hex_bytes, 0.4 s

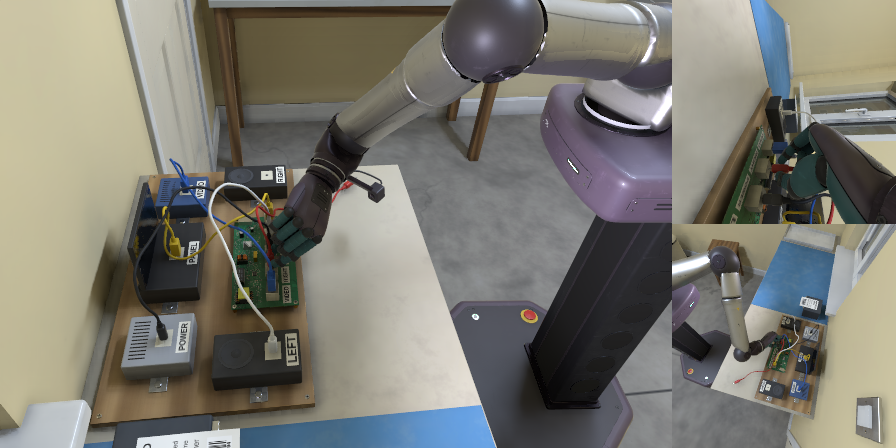R -74 591 565, -69 68 -25, 15 -21 -97, 2, tips 11 35 124, 16 59 126, 7 45 63, -10 43 56, -22 42 51. Base. Camera 656, 2 68 74, 100 -3 0

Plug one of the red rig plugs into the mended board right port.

79182B7E191FADA78AE628227C78017F683E7F88017F08588027DE8527F67F6833800800800
